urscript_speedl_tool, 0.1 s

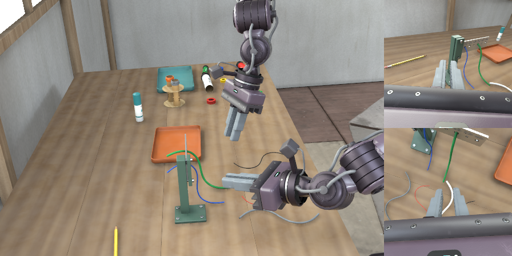R 62 533 1029, -30 94 -14, -44 -1 90, 18. L 44 535 825, -84 17 51, 52 0 85, 7. Camera 674, -3 44 90, 100 6 0

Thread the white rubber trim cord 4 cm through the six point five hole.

speedl(in_tool([-0.122, 0.043, 0.040, 0.19, -0.01, -0.55]), a=5) # right
rq_move(203) # right
speedl(in_tool([0.000, 0.000, 0.000, 0.00, 0.00, 0.00]), a=5) # left
rq_move(235) # left
